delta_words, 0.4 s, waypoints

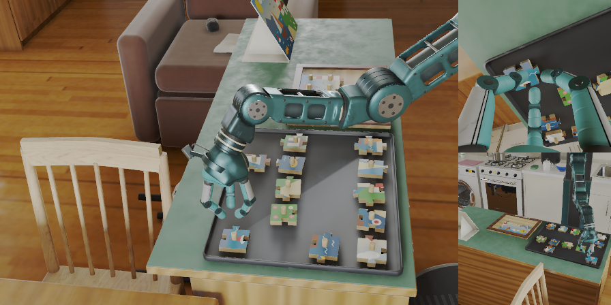R -58 809 954, 1 100 2, 88 -2 47, 22, tips 0 -20 153, 17 10 153, -17 10 152. Base. Camera 879, -4 57 82, 100 7 0

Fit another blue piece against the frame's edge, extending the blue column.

R right 5 down 12 near 34 tipaway 0 close 1t500500500i500500499m500500500 B500500500
